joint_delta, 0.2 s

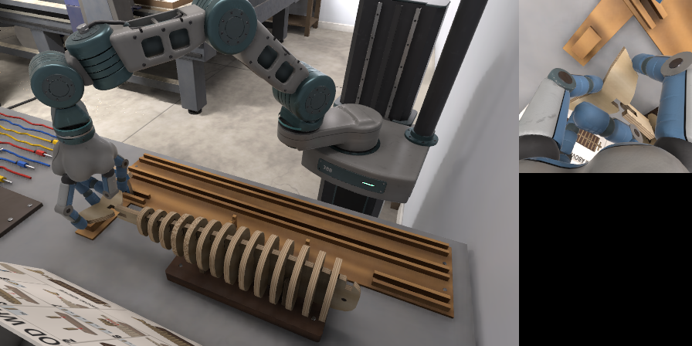R joints 39 -11 41 67 0 72 -127, 613 -334 97, 0 0 -100, -16 99 0, 0, tips 0 -18 157, 56 0 158, 0 -23 98, -56 0 158. Torso joints 583. Base. Camera 871 184 578, -67 -39 -63, -52 85 3

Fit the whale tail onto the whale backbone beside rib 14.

R496489474544500483514500t500502499i486500498m500500501r514500498 B500500500
